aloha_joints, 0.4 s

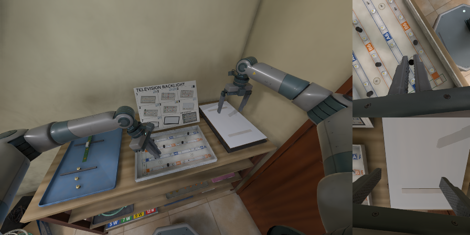R joints 85 52 -75 85 -94 100 -148, 660 -415 173, 0 0 -100, 0 -100 0, 128. L joints 73 36 -81 120 87 -74 -25, 475 36 78, -11 -39 -92, -96 27 0, 11. Torso joints 677. Base. Camera 140 -12 611, 75 -10 -66, -14 -99 0
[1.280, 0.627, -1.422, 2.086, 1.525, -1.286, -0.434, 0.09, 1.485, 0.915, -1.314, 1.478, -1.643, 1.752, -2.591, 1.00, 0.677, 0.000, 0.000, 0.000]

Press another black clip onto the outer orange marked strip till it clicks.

[1.287, 0.358, -1.448, 1.995, 1.433, -1.291, -0.250, 0.00, 1.484, 0.915, -1.314, 1.479, -1.643, 1.751, -2.591, 1.00, 0.678, 0.000, 0.000, 0.000]
